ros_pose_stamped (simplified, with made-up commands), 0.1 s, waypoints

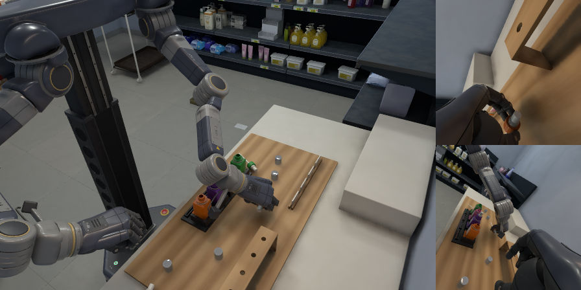R 459 -356 229, 12 32 -94, 32 88 34, 25, tips 15 19 125, 15 74 126, 6 44 74, -10 40 66, -22 39 59. L 588 13 50, -9 49 -87, -98 -19 0, 22, tips 16 -27 124, 23 -64 125, 7 -64 125, -9 -40 61, -21 -40 56. Base. Camera 859 -578 803, -45 63 -63, 84 55 -5
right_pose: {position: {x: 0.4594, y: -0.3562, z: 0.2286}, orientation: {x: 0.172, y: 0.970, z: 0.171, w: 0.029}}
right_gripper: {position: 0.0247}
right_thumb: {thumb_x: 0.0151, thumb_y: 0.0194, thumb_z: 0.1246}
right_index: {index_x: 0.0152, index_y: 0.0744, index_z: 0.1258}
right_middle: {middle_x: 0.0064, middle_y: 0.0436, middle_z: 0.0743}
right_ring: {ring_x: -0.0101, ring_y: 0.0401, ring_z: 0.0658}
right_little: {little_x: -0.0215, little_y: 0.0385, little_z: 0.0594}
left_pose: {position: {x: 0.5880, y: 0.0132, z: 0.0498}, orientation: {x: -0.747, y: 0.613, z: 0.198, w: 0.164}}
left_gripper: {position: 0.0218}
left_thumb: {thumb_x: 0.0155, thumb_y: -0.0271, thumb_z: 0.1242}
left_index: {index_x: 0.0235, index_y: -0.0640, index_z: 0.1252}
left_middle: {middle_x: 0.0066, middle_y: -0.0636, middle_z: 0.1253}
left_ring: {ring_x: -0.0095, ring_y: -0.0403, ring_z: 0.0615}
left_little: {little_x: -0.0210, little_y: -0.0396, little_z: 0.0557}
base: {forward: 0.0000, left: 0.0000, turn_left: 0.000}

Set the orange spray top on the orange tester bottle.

right_pose: {position: {x: 0.4592, y: -0.3560, z: 0.2290}, orientation: {x: 0.171, y: 0.970, z: 0.168, w: 0.027}}
right_gripper: {position: 0.0245}
right_thumb: {thumb_x: 0.0150, thumb_y: 0.0194, thumb_z: 0.1246}
right_index: {index_x: 0.0152, index_y: 0.0742, index_z: 0.1258}
right_middle: {middle_x: 0.0064, middle_y: 0.0438, middle_z: 0.0742}
right_ring: {ring_x: -0.0102, ring_y: 0.0403, ring_z: 0.0654}
right_little: {little_x: -0.0209, little_y: 0.0387, little_z: 0.0587}
left_pose: {position: {x: 0.5684, y: -0.0116, z: 0.0998}, orientation: {x: -0.688, y: 0.716, z: 0.085, w: 0.078}}
left_gripper: {position: 0.0070}
left_thumb: {thumb_x: 0.0164, thumb_y: -0.0439, thumb_z: 0.1195}
left_index: {index_x: 0.0222, index_y: -0.0559, index_z: 0.1233}
left_middle: {middle_x: 0.0055, middle_y: -0.0546, middle_z: 0.1223}
left_ring: {ring_x: -0.0104, ring_y: -0.0412, ring_z: 0.0570}
left_little: {little_x: -0.0212, little_y: -0.0409, little_z: 0.0523}
base: {forward: 0.0002, left: 0.0004, turn_left: -0.001}
